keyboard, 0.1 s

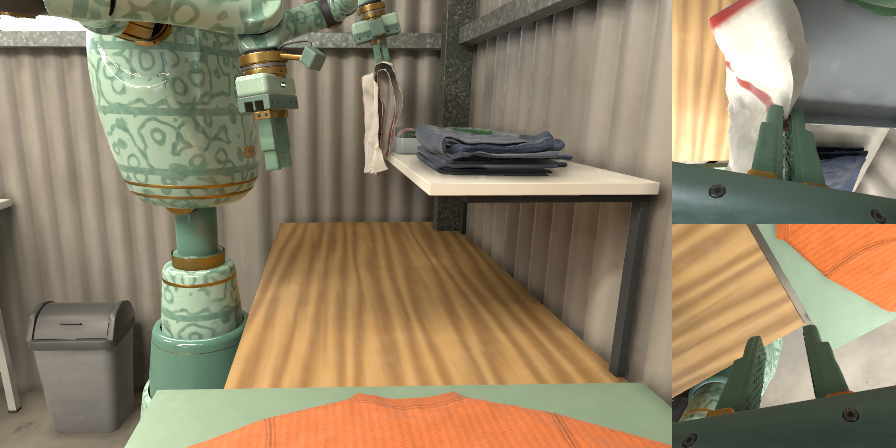R -85 82 751, 13 99 -5, -28 -1 -96, 32. L 123 -85 1319, 26 97 1, 97 -26 2, 4. Base. Camera 1229, 0 23 97, 100 0 0

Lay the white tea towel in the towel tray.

L> d10 f7 z2
